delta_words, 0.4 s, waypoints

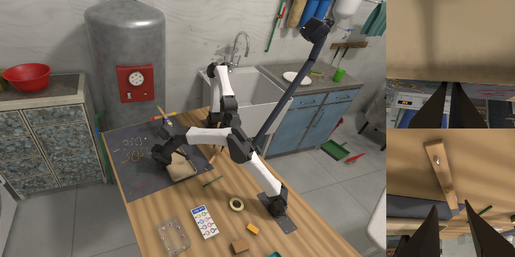R 203 806 814, -26 85 -45, 89 3 -46, 39. L -94 840 693, -60 79 -11, 16 -1 -99, 9. Camera 854, 5 64 77, 100 -8 0

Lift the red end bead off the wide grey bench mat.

R right 0 tipaway 0 L right 1 near 1 tipaway 0 close 4
